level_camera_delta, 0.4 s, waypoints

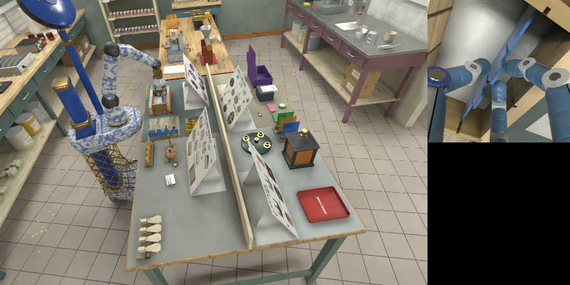R -461 1029 1618, -2 100 -3, 99 2 14, 19, tips 0 -19 147, 14 9 147, -15 9 147. Base. Camera 1095, -4 70 72, 100 6 0

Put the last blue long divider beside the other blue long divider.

R509465459500518499504t500500500i503501500m498501500
